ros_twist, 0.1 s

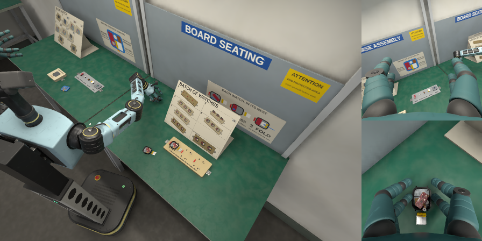R 654 -289 847, 23 -56 -80, -93 -38 0, 36, tips 19 -26 131, 19 26 131, -19 28 132, -19 -28 132. L 397 379 1294, 81 -58 -7, -58 -77 -28, 112, tips 19 66 131, 19 -66 131, -19 -66 131, -19 66 131. Base. Camera -232 -727 1891, 57 18 -81, 30 -95 0

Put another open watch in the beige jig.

right_twist: {linear: {x: -0.056, y: 0.047, z: 0.104}, angular: {x: -0.03, y: 0.10, z: 0.61}}
right_gripper: {position: 0.036}
right_thumb: {thumb_x: 0.000, thumb_y: 0.000, thumb_z: 0.000}
right_index: {index_x: 0.000, index_y: 0.000, index_z: 0.000}
right_middle: {middle_x: 0.000, middle_y: 0.000, middle_z: 0.000}
right_ring: {ring_x: 0.000, ring_y: 0.000, ring_z: 0.000}
left_twist: {linear: {x: 0.000, y: 0.000, z: 0.000}, angular: {x: 0.00, y: 0.00, z: 0.00}}
left_gripper: {position: 0.112}
left_thumb: {thumb_x: 0.000, thumb_y: 0.000, thumb_z: 0.000}
left_index: {index_x: 0.000, index_y: 0.000, index_z: 0.000}
left_middle: {middle_x: 0.000, middle_y: 0.000, middle_z: 0.000}
left_ring: {ring_x: 0.000, ring_y: 0.000, ring_z: 0.000}
cmd_vel: {linear: {x: 0.000, y: 0.000}, angular: {z: 0.00}}
